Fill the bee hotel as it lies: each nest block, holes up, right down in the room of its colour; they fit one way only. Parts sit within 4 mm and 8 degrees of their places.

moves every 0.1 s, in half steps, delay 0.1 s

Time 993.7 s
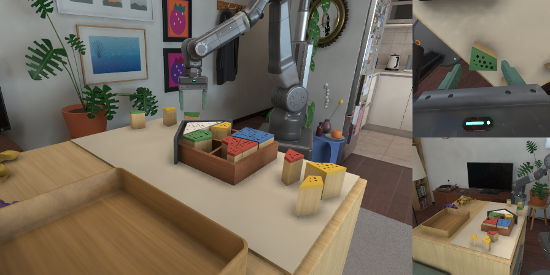C520 R486561508501600499401501483079e560447518

hold
hold
R502498500
R502502500
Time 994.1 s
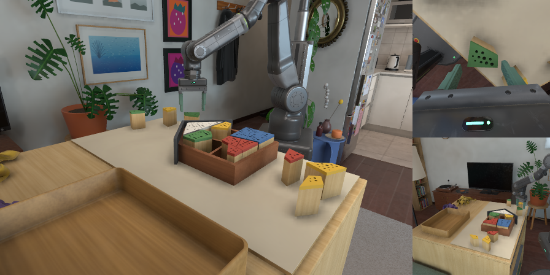C520 R486563510501600500401501483079e558447518

R502516500500500502500
R500530498
R500526498
R500514498
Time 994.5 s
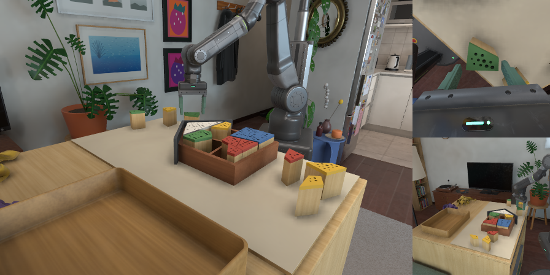C520 R486567510500600500401500483079e555448517

R502504500
hold
hold
R502498500500500502460
R502500500500500502460
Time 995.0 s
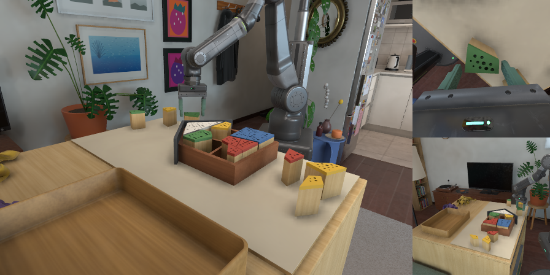C520 R485568510500600500401500483079e555448517

R502500500500500500460
hold
R502498500500500500460
R502498500500500500490
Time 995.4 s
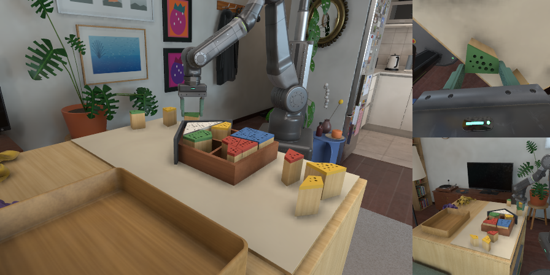C520 R485568510500600500401500483065e555448517

R502498500500500500490
R502498500500500500490
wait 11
R504476491500506500500
R508452480500516500500
R513426456500532502500
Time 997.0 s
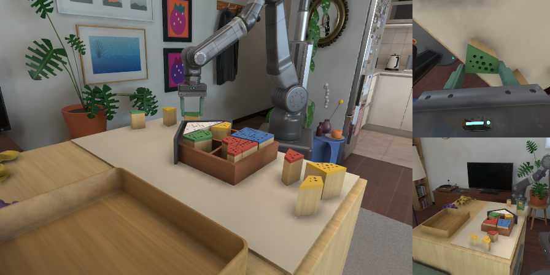C520 R486566509500600500401500485065e556448517

R515408431500548500500
R520404414500560500500
R520416407500568500500
R521448403498570498500
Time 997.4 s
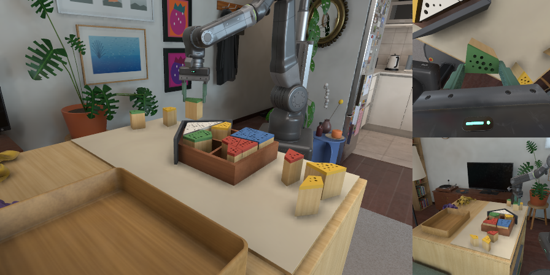C520 R489548496499600501402499518065e567445517

R521476403498570498500
R521494403498570500500
R521500403500572500500
R521500403500572500500
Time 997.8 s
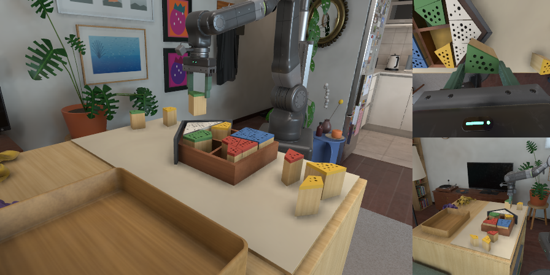C520 R494541472499600501429499571065e569445511

R521500403498570500500
R521500403498570500500
R521500403498570500500
R521500403498570500500
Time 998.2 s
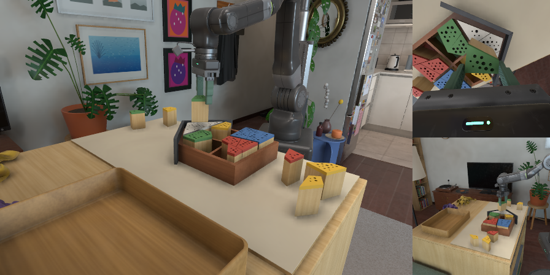C520 R498541454500600501469499595065e567447504

R520500405498570500500
R521506409498568500500
R520514416498564500500
R515516437498548500500
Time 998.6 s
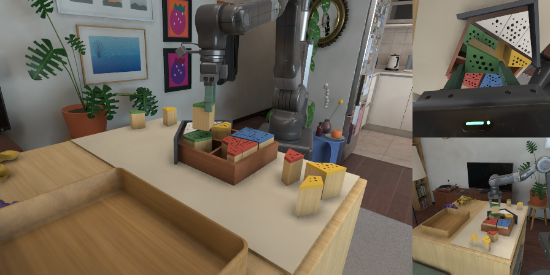C520 R502542433500600501520499598065e565451493

R510514461498530498500
R507508484498514498500
R503502497500504500500
hold
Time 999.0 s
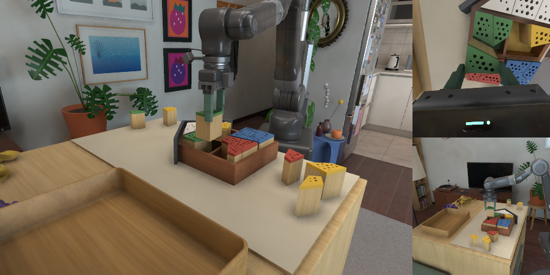C520 R505545423501600500545499589065e563454486

hold
hold
hold
R500498502
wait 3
R501504504
R501510504498498502500
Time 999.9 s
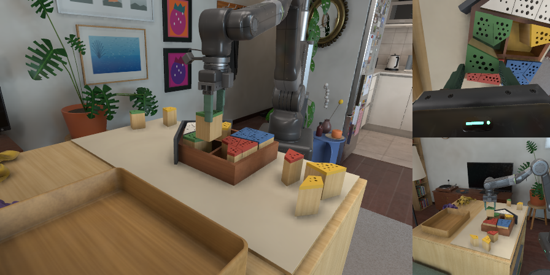C520 R504545423501600501545499589065e563454486

R501516504
R503520503
R501524504
R499526506
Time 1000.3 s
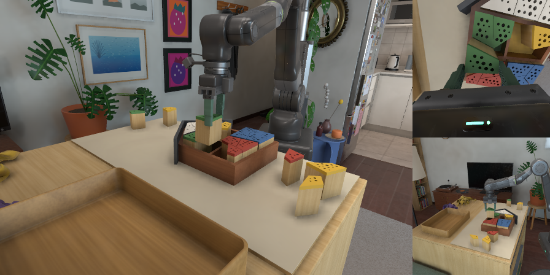C520 R504550424500600500544500590065e563455485

R499526504
R500526502
R500532502
R502540502
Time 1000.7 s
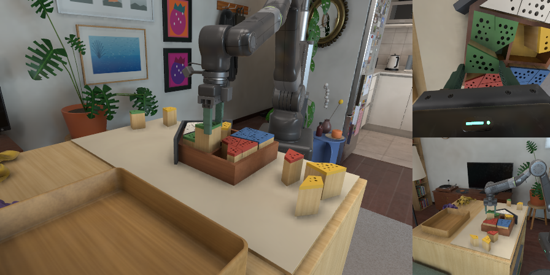C520 R504555424500600500544500590065e562456484

R502542500
R502536500
R502524500
R502514502
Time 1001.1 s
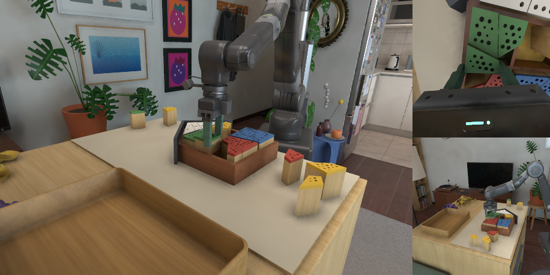C520 R504565424500600500544500590065e560458480

R502506502
hold
hold
R500500502500500500510
R500500502500500500505
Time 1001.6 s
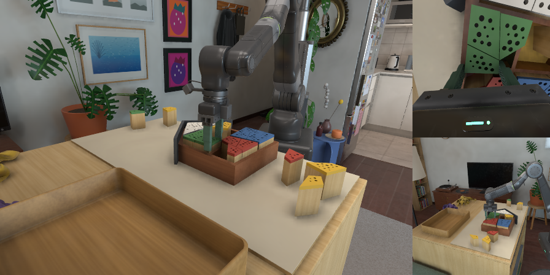C520 R504566424500600500544500590065e559458480

hold
hold
hold
hold
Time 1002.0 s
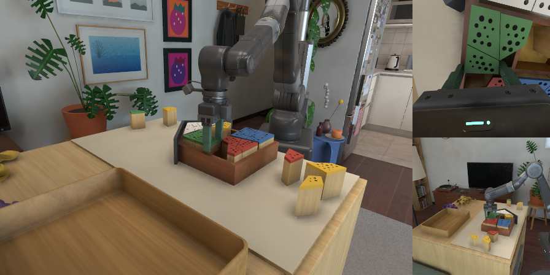C520 R504566424500600501544500590070e559459480

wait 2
R502478500
R500460502
R496452509
R484456522500500500488
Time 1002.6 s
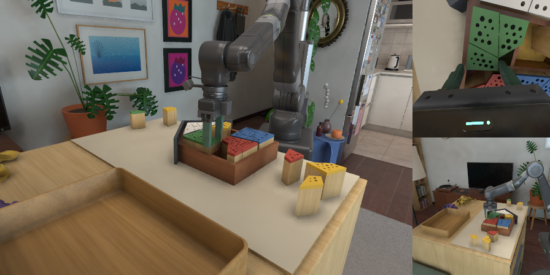C520 R504562424500600500544500590070e560457481

R463472545
R442490570
R426498588
R417498596
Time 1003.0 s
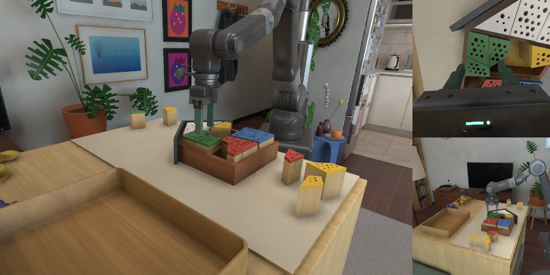C520 R496556433500600500544500590057e558455487

R416500599
R418500598
R418498598500498502500
R418498600
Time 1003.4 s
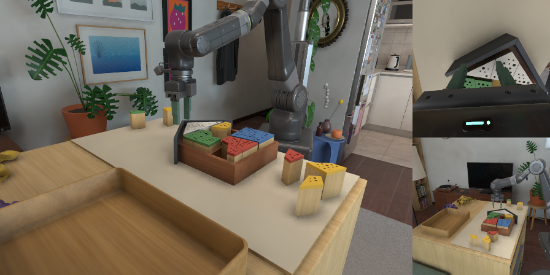C520 R477556453500600500544500590058e550456494

R418500600
R418498598
R418498598
R418498598500498500500
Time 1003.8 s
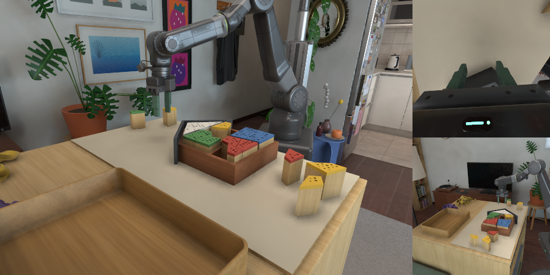C520 R459556475500600500543500590058e539459501

R418498598
R418500598
R421510596
R428520588
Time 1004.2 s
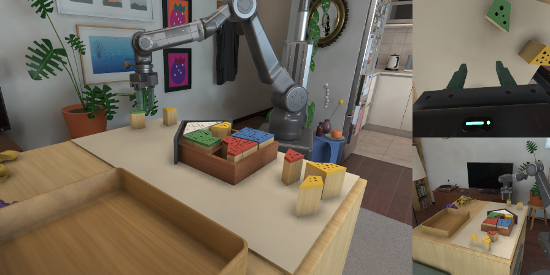C520 R440556496500600499542500591058e526466508

R445526566
R466524542
R486512518
hold
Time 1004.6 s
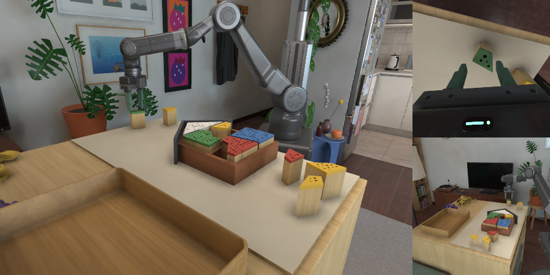C520 R427562511500600499542500591058e515474513

R504498499
hold
R502500502
R502512502
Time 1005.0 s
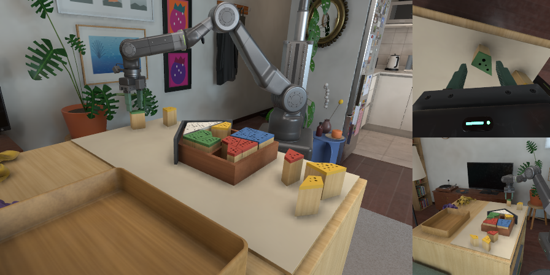C520 R426562511500600500542500591058e515474513

R502522502500498500460
R502516500500498500460
R502504500500500500460
R504498501
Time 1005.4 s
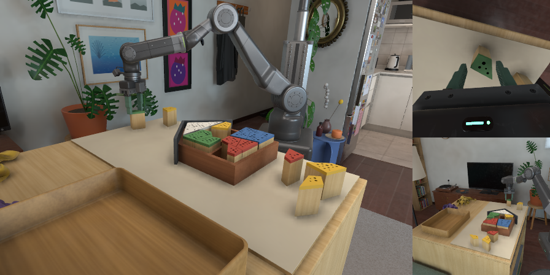C520 R426566511500600500541500591058e514475513

R504498501500500500460
R502498502500500500490
R502498500500500500490
R502498500500500502490
hold
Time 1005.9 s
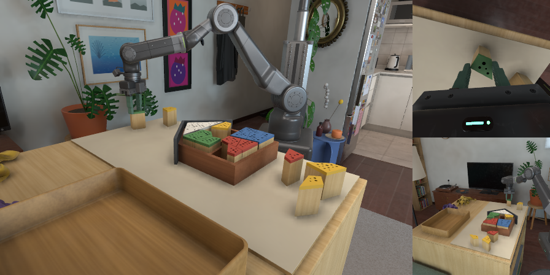C520 R426566511500600500542500591042e514475513

R502498502500500500500
hold
hold
hold
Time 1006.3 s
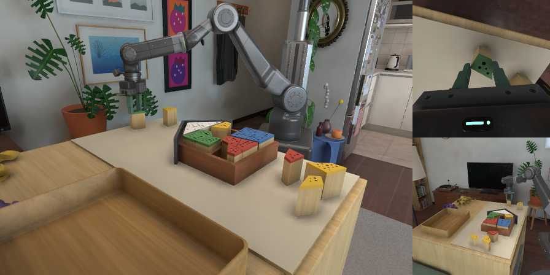C520 R426566511500600500542500591042e514475513

hold
hold
hold
R504498499
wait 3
R518474488500490500500
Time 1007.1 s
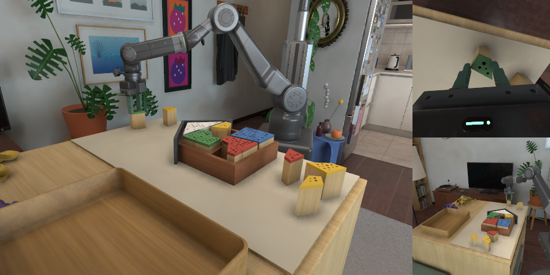C520 R427566511500600500542500591042e514475513

R533448472500478500500
R552426456500466502500
R565420444500456500500
R574418436500450498500
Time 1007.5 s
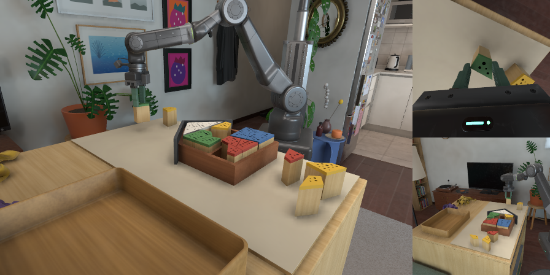C520 R437552502499600500518500598042e525465510

R575426434500448498500
R580444429500444500500
R587462423500438500500
R593480420500436500500
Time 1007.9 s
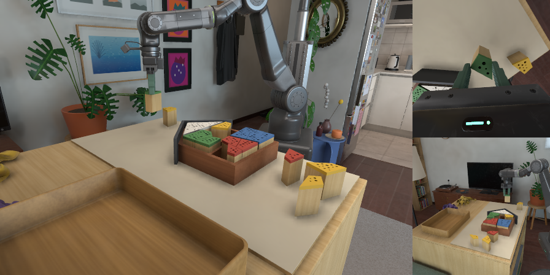C520 R451541489499600500482500598042e537458508

R592490418500436498500
R594496417500434498500
R594498417500434500500
R594498417500434500500
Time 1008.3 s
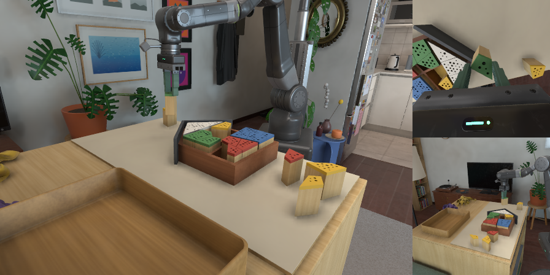C520 R472539471500600500437500578042e552452505

R594498417500434498500
R594498417500436498500
R594498417498436500500
R592506418498436500500
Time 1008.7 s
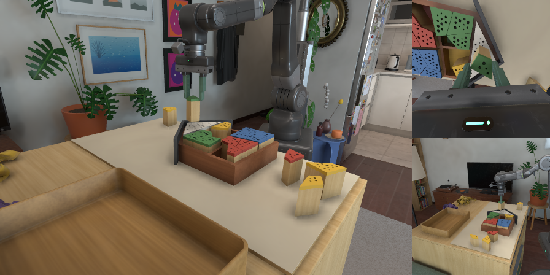C520 R492539453500600501408500538042e563449502

R587512423500440498500
R567516442500454498500
R543516464500470498500
R521510483498484498500
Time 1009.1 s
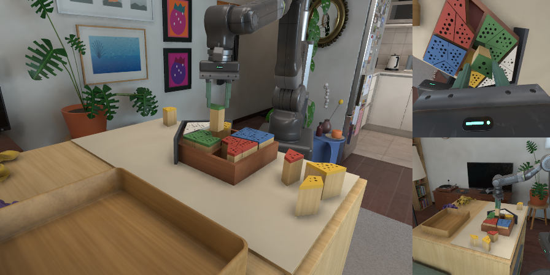C520 R508542438500600500400500499042e569448499

hold
hold
R500498502
hold
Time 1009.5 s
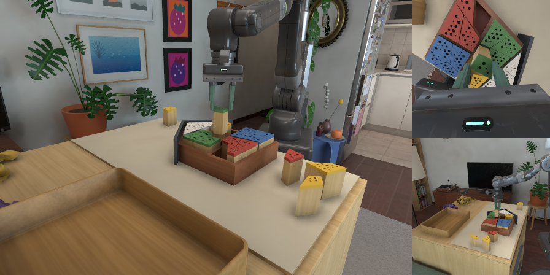C520 R510543437501600499400501495042e570448498

hold
R502504502502500502500
R500510500
R500516500
R500520502
R500524500
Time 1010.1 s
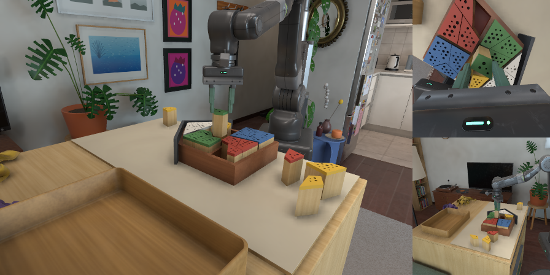C520 R510545437500600501400500495042e569449497

R498528500
R498528500
R498524502
R500528502
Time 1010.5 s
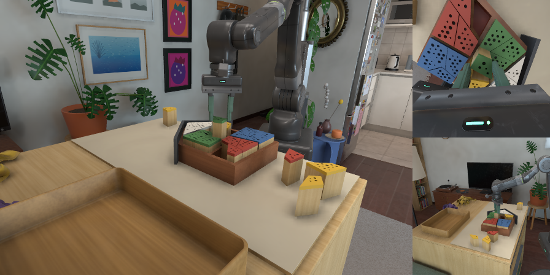C520 R509551437500600501400500495042e567450494

R502534502
R502534502
R502530502
R502522502
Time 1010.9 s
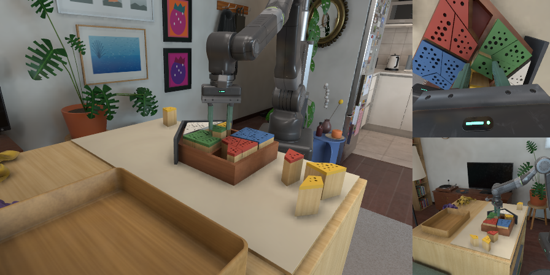C520 R509558437500600501400500495042e566451492

R502514502
R502506502
hold
hold
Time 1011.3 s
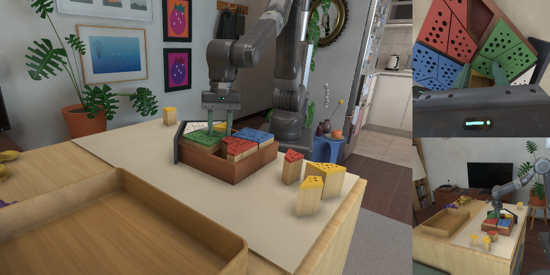C520 R509562437500600501400500495042e565452490

R502498502500502500510
R502498502500502500505
hold
hold
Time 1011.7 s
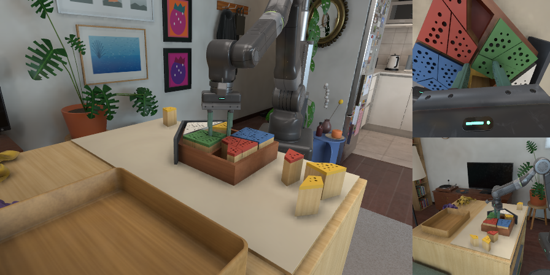C520 R509562437500600501400500496052e565452490

R500498502
hold
hold
hold
R506488499
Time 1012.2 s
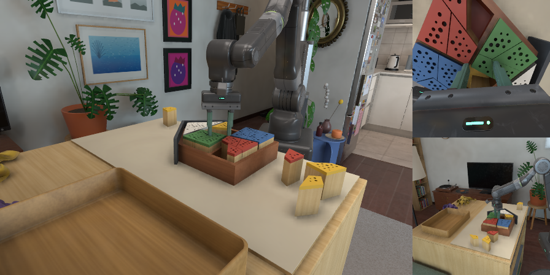C520 R509562437500600501400500496047e564452490

R515476495500504500511
R538470479498512500500
R565474463498520500500
R591484447500528500500
